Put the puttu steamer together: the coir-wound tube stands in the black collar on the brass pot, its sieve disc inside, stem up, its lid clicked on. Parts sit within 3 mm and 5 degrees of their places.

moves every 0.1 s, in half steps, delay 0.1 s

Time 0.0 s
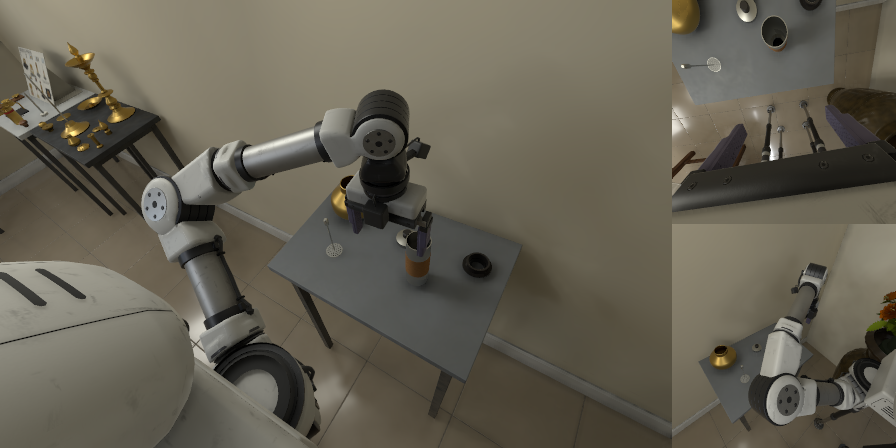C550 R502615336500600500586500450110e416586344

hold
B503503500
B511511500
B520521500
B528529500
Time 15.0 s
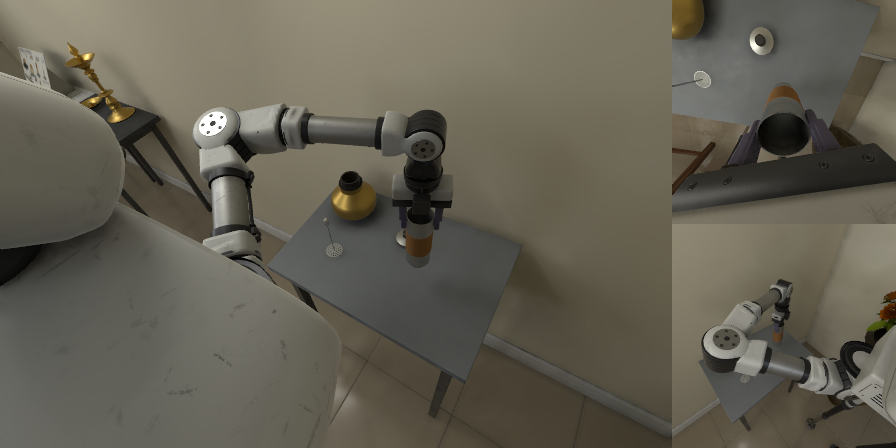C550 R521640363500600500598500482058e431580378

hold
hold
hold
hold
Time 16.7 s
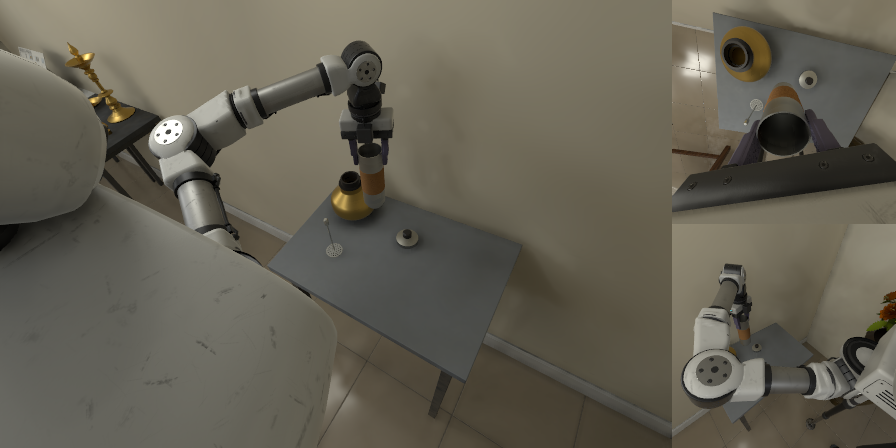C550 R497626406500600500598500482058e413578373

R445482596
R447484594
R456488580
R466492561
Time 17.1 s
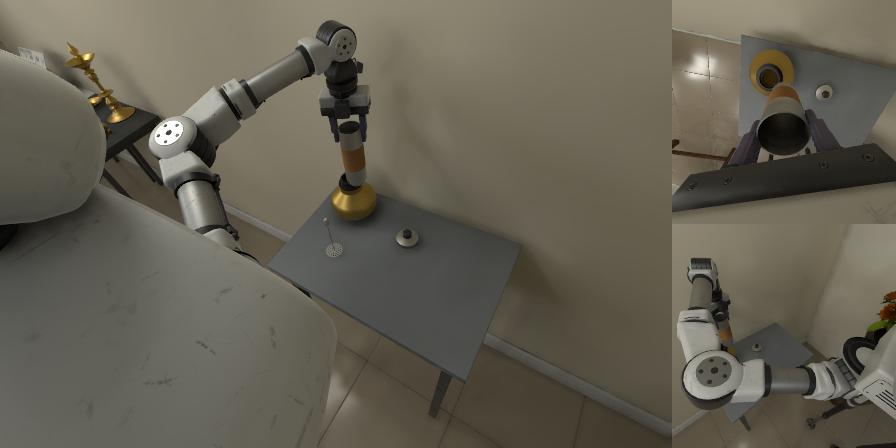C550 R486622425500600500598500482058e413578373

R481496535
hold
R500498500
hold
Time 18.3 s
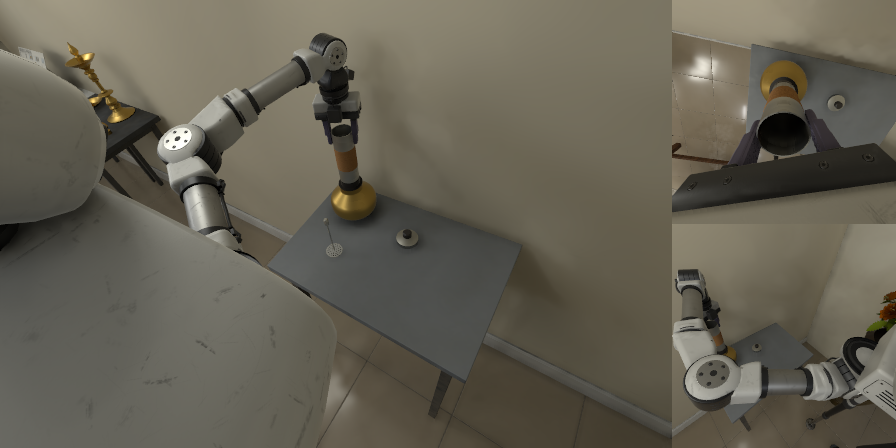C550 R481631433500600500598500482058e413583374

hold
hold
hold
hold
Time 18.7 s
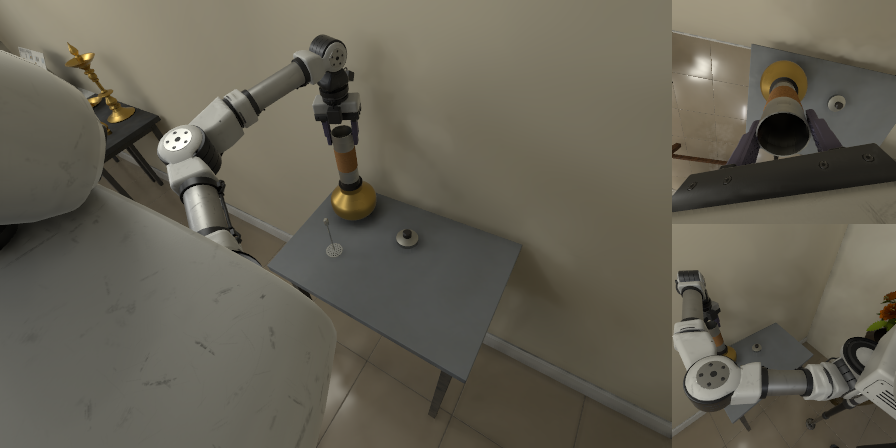C550 R481631433500600500598500482068e413584374

hold
hold
R500466500
R499434498
R500422497
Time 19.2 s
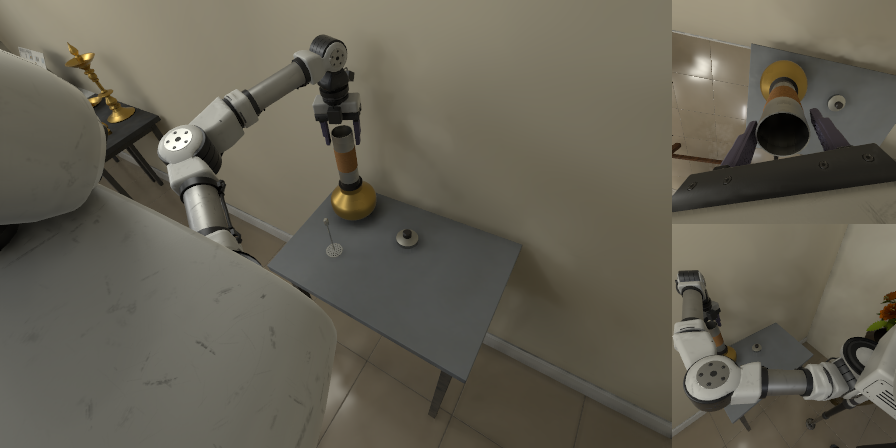C550 R481630433500600500598500482071e413583374

R497440490500500500464
R486466468
R471490439
R461516417
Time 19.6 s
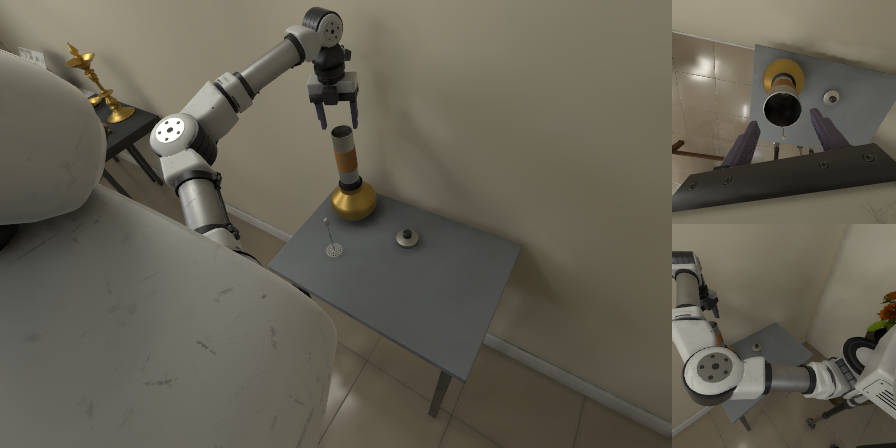C550 R480617431500600500598500482071e413577372

R458536406
R460560409e422520454
R464574414
R467588424
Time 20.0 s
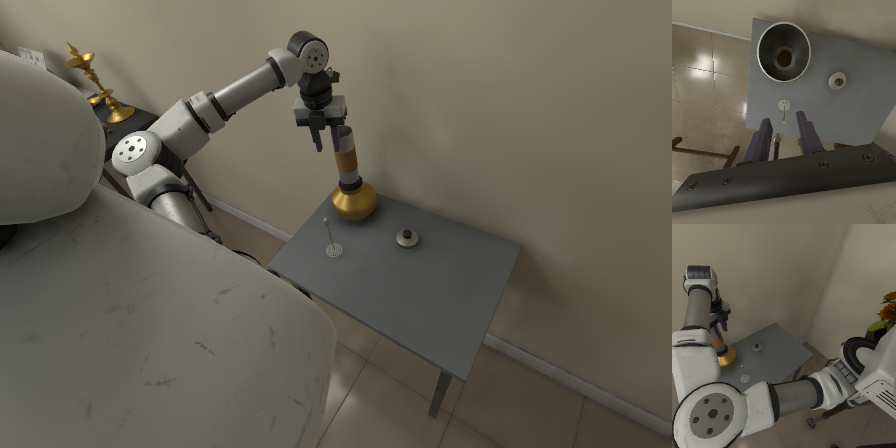C550 R472624413500600501598500482035e397579364

R470594432
R475602441
R478602449
R482592461
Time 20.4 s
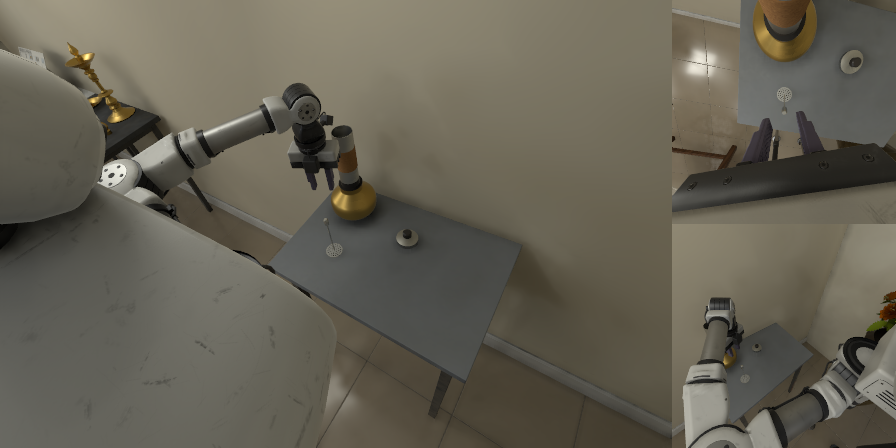C550 R466642399500600501598500482035e386587356

R486572473
R493542485
hold
hold
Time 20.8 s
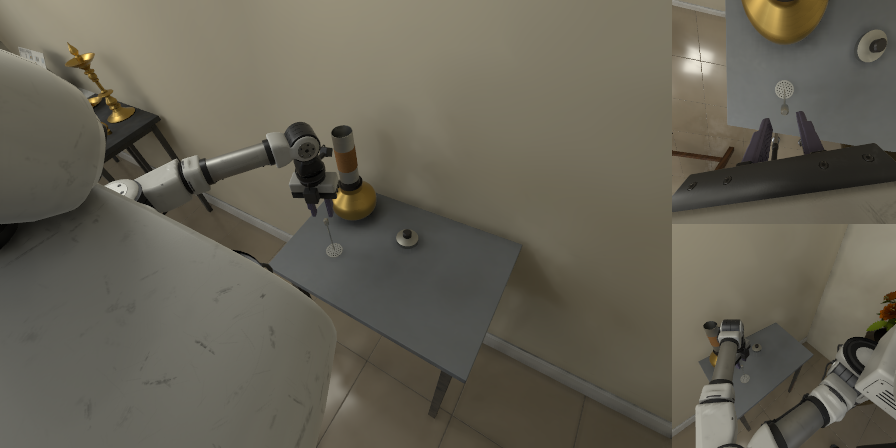C550 R463657393500600500598500482035e381594353

hold
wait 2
R498500501
hold
hold
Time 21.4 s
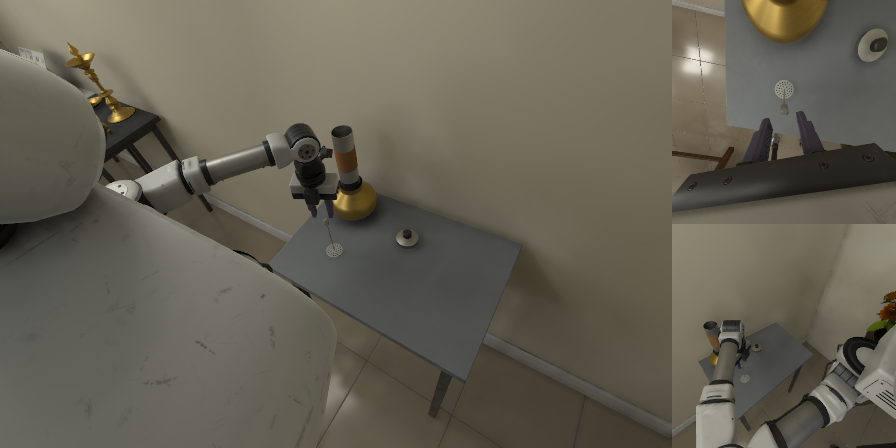C550 R463657393500600500598500482035e381594353

hold
R501520502500500500490
R502540503
R501546502
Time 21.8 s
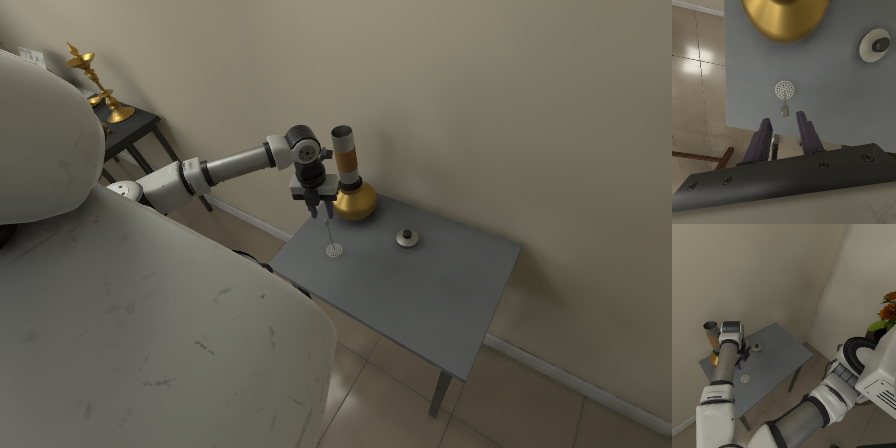C550 R463660393500600500598500482035e381595353

R500536500
R502520499
hold
hold
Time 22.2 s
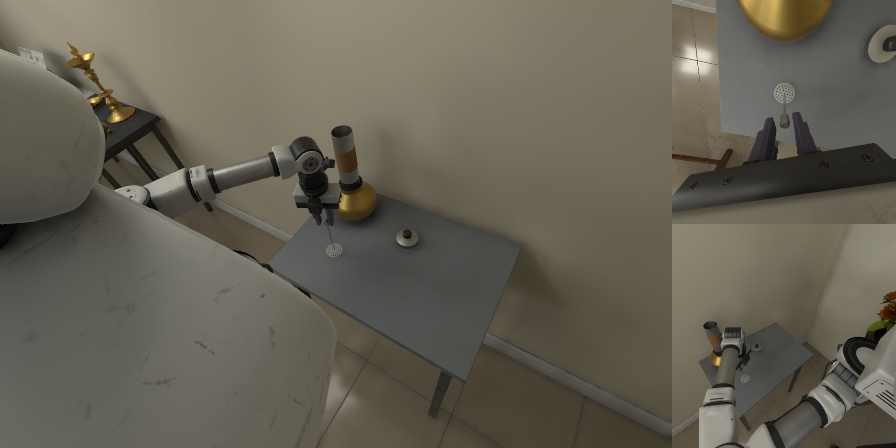C550 R463666393500600500598500482025e382598354

R500498500500500500476
hold
hold
hold
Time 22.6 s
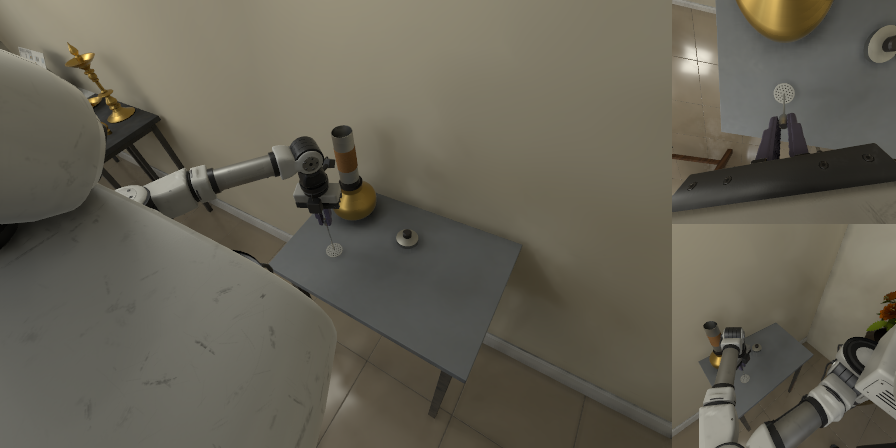C550 R464666393500600500598500482012e382598354

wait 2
R500466500
R500428500
R500398500
R499388498
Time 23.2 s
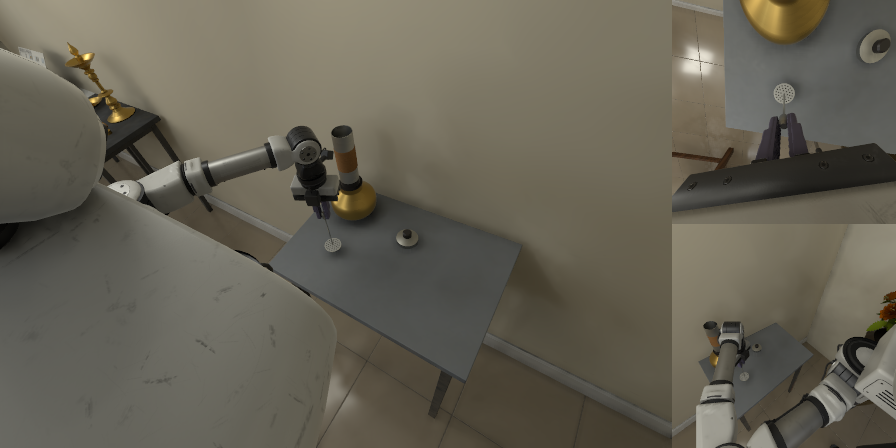C550 R464657393500600500598500482012e382595354

R500382500
R500380500
R501380502
R504382505
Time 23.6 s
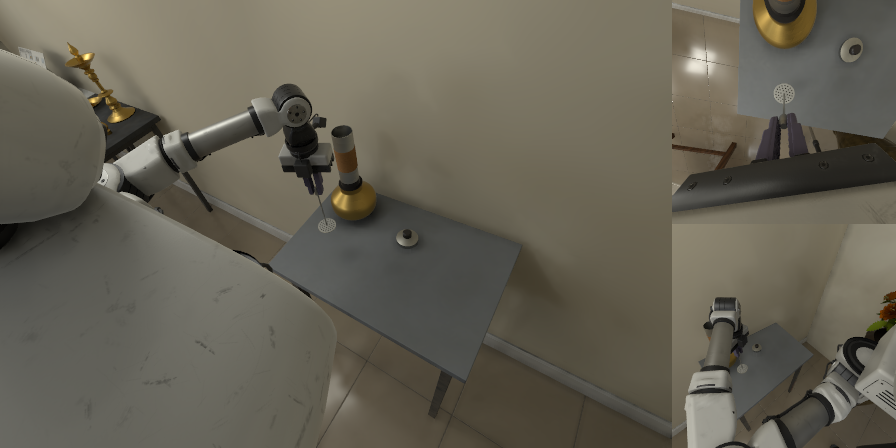C550 R463633393500600500598500482012e382583352

R505384509
R507384515
R511386524
R516388533
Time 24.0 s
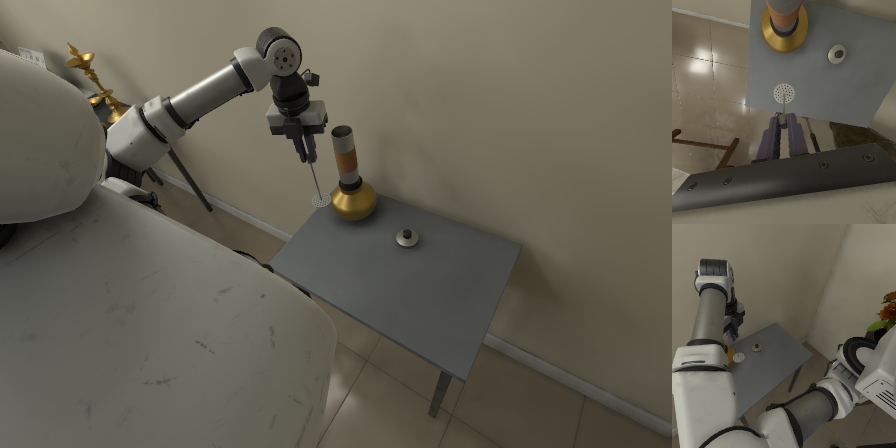C550 R464609396500600500598500482012e386572352

R522398548
R526408563
R534430580
R539448593
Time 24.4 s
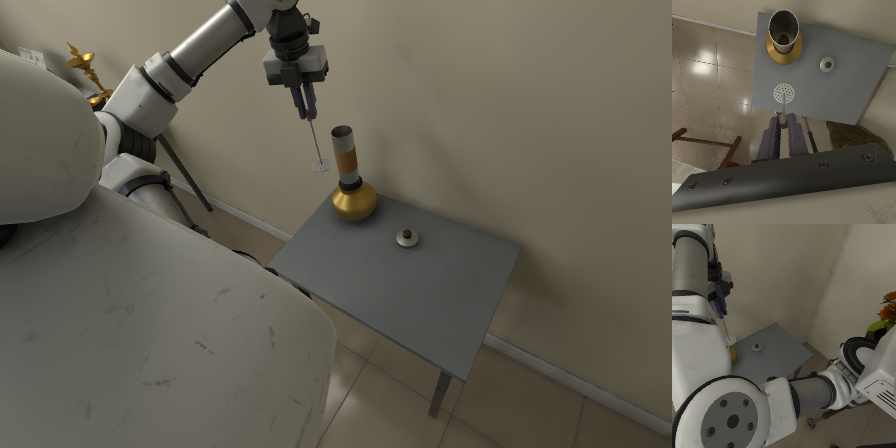C550 R469589406500600500598500482012e397563357

R545470604
R545488604
R539500593
R530506575
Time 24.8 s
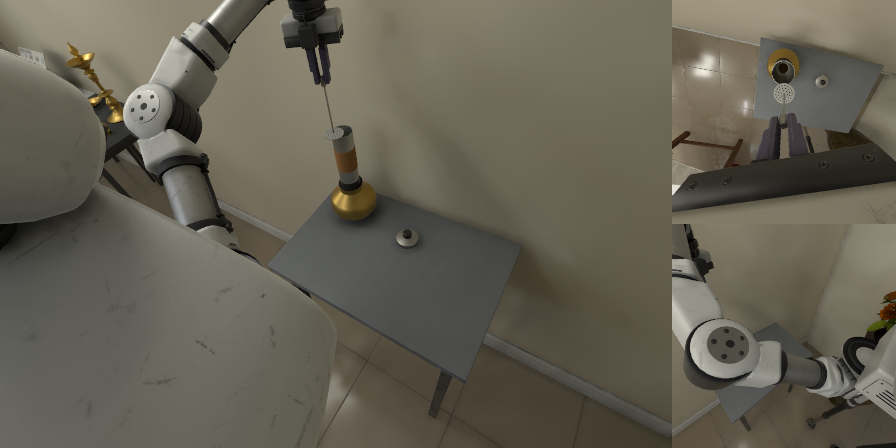C550 R478583426500600499598500482012e416560367

R516506543
R505504516
R500502503
hold
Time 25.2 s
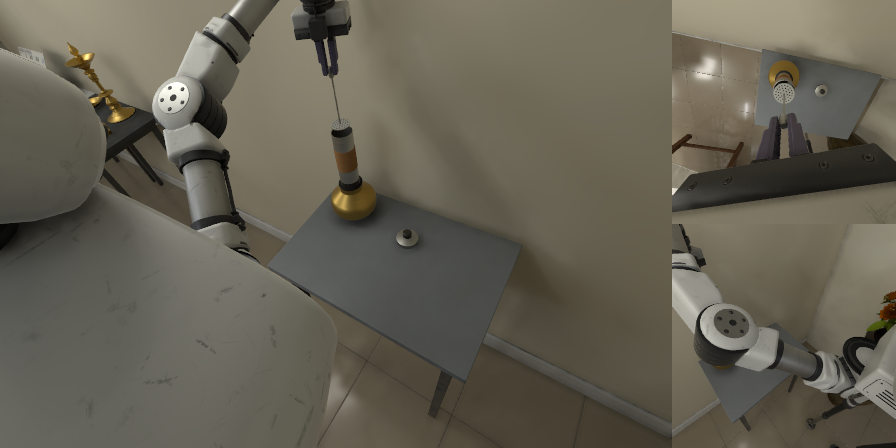C550 R481583434500600500598500482012e426561371

hold
hold
R498518501
R498536501
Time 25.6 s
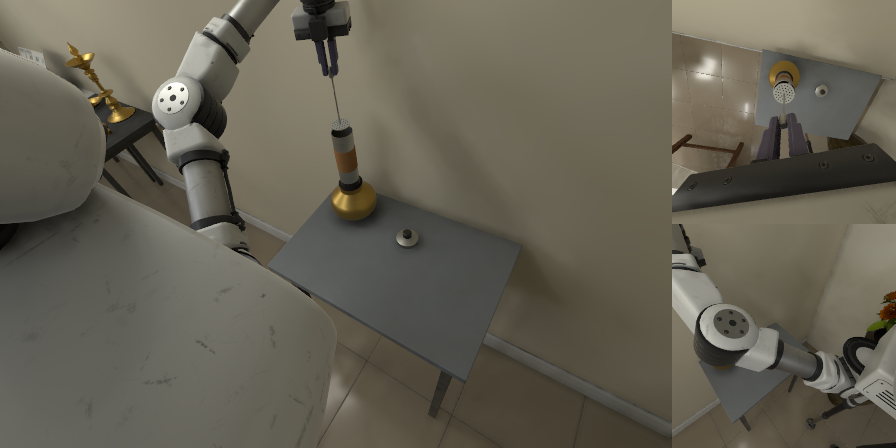C550 R481584434500600500598500482012e426561371

R498548501e478516502
R500554500
R500570500
R500590500
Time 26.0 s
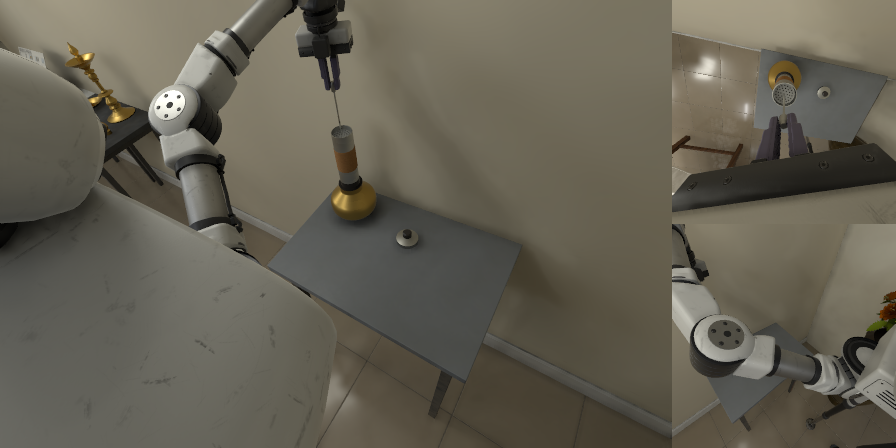C550 R481594434500600500598500482012e422564371

R498602501
R500604500
R500600500
R500594500
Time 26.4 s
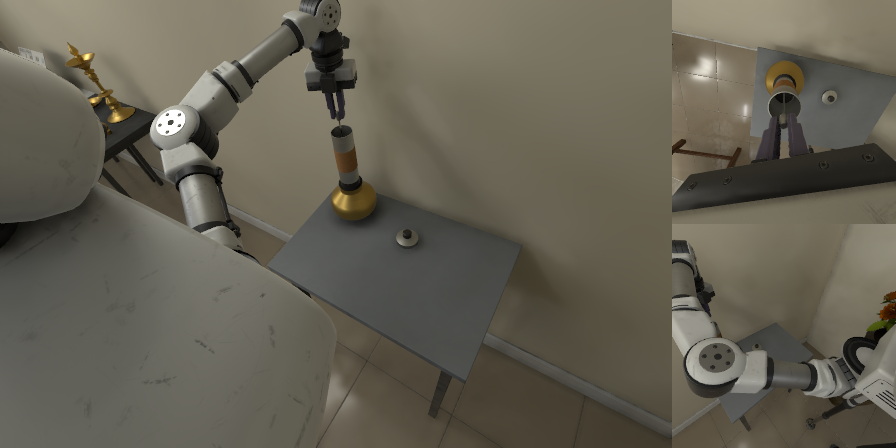C550 R481614434500600500598500482012e416573373

R500572500
R500550500
R500526500
R500514500500500500510
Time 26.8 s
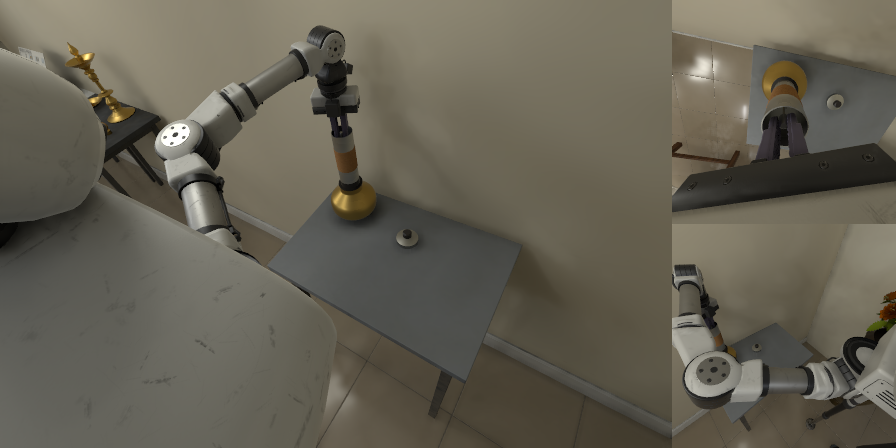C550 R481628434500600500598500482012e413581374

R500504500500500500508
hold
hold
hold
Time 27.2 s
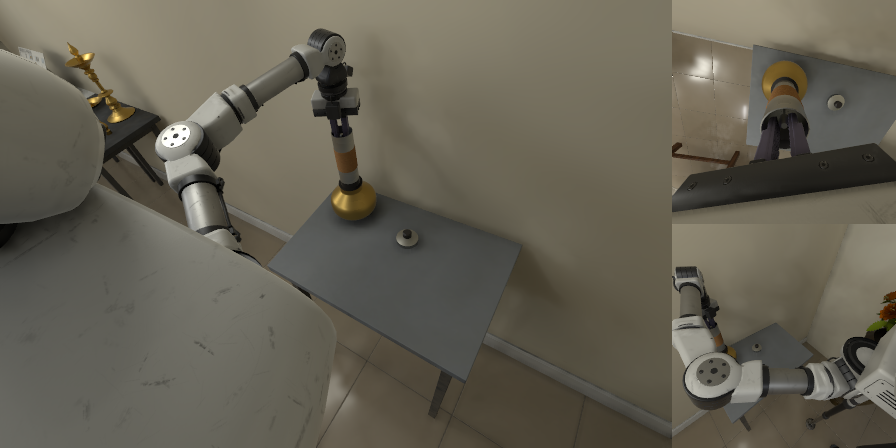C550 R481629434500600500598500482020e413581374

hold
hold
hold
R500470500
R502442499
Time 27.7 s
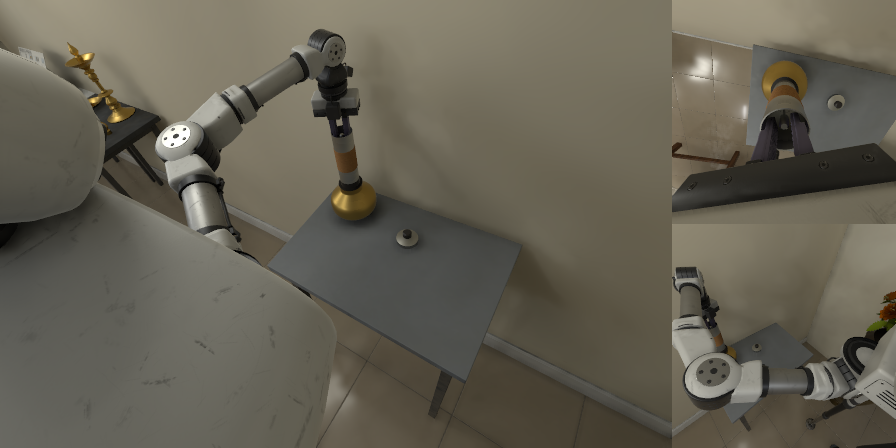C550 R481629434500600500598500482020e413582374

R505434496
R510452490500500500527
R531472471
R552488450
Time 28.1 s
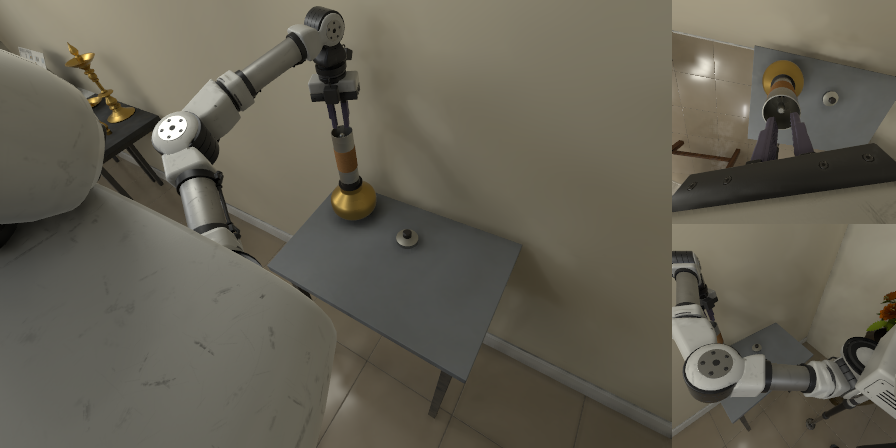C550 R482617432500600500598500482020e415576374

R570508433
R576526428
R573546431
R567562436
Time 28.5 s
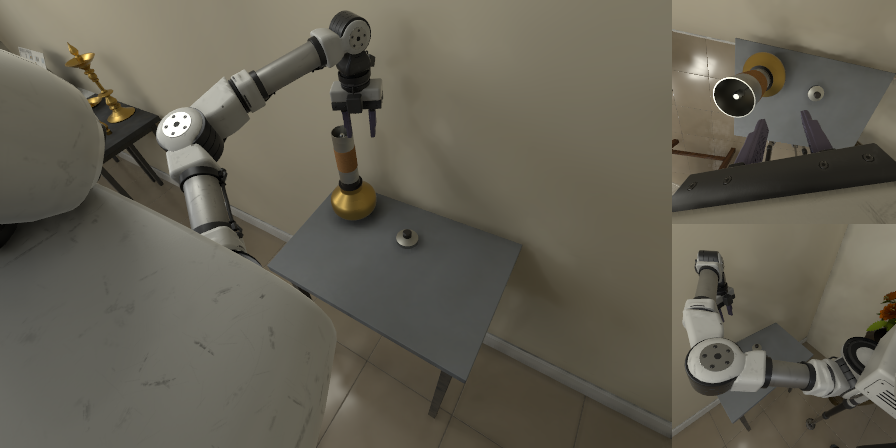C550 R496620419500600501598500482047e418575374

R562574442
R555582447
R546592455
R541598461e521534514
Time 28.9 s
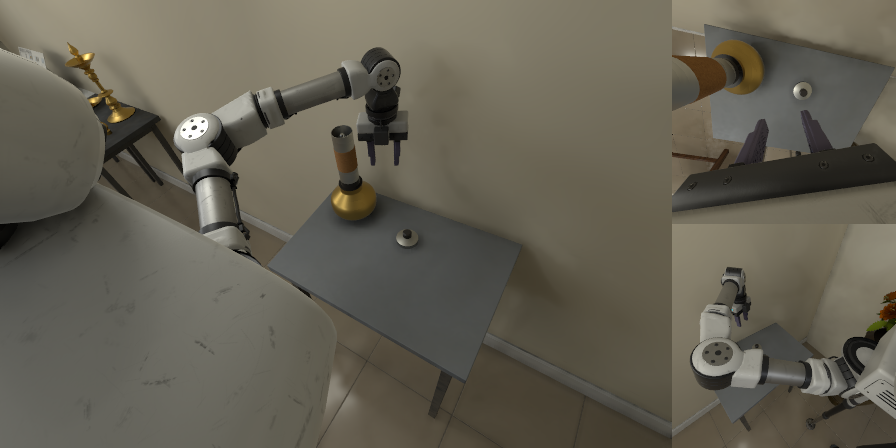C550 R508635407500600500598500482047e422581377

R536602467e521540514
R531602471
R526606475
R521608478
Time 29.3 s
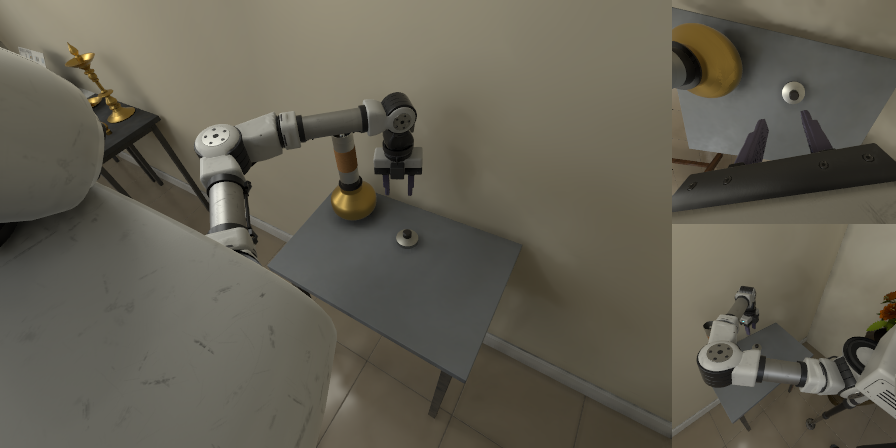C550 R515656401500600500598500482047e426589380

R517610482
R515608486
R511592491
R508572494
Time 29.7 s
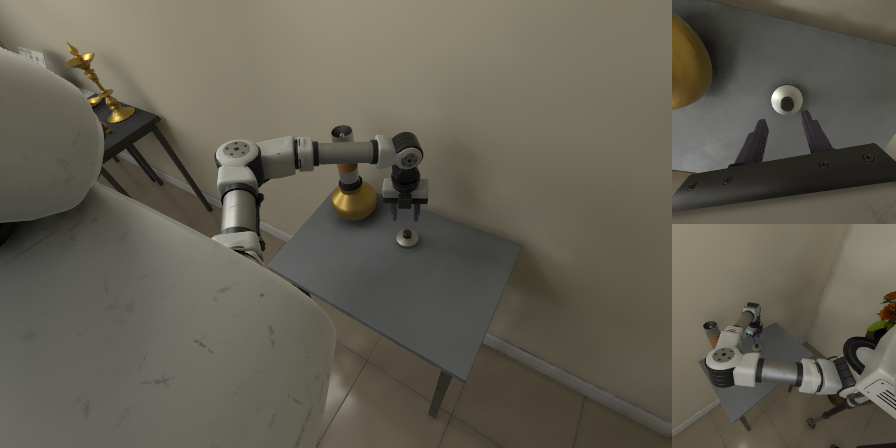C550 R518678397500600500598500482047e430600382

R502540496
hold
R500500500
hold
